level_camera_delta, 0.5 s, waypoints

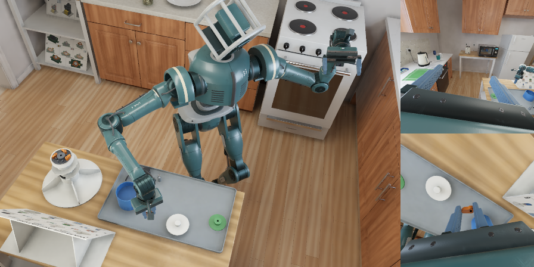R -153 1244 649, 1 100 1, -87 1 -50, 26. L 577 816 1040, -22 7 -97, -96 17 23, 110. Base. Camera 1394, 3 76 65, 100 -4 0

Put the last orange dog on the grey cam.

R315437564500549500494 L500500500 B500500500
